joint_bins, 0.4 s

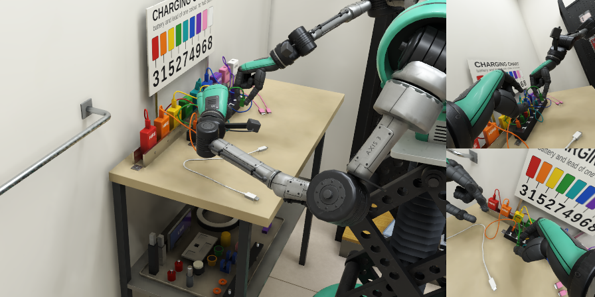R joints 77 55 -95 120 27 -50 89, 486 -76 136, 13 30 -94, 98 7 16, 0, tips 16 37 124, 17 59 125, 7 45 63, -10 43 56, -22 42 51. L joints 21 32 -26 90 129 -51 -75, 484 42 174, 10 -85 -52, -36 45 -82, 14, tips 15 -26 124, 15 -68 125, 7 -43 74, -10 -40 66, -22 -39 59. Torso joints 309. Base. Camera 23 1179 744, 33 -80 -50, -92 -40 4

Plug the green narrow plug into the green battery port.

143 124 138 95 179 142 121 0 128 128 128 128 128 128 128 128 128 128 128 128 128 128 128 139 172 106 160 97 175 207 38 128 128 128 128 128 128 128 128 128 128 128 128 128 128 128 128 128 128 128
